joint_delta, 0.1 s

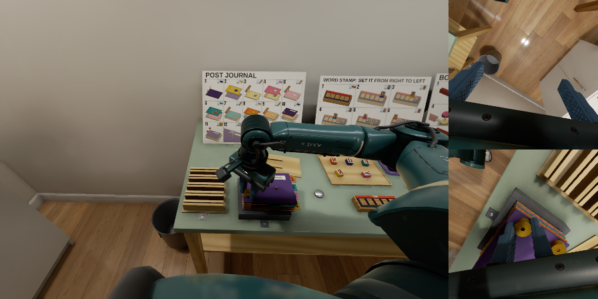R joints 62 55 -74 121 -107 93 -52, 376 -213 94, 0 -1 -100, 90 43 0, 23. L joints 0 125 27 111 -47 98 -147, 321 329 415, 0 0 -100, 0 100 0, 110. Torso joints 406. Base. Head -22 42. Camera 106 -32 541, 69 -28 -67, -37 -93 0

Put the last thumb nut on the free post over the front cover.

R480497522499490504740478 L498501500498500500499500 B500500500
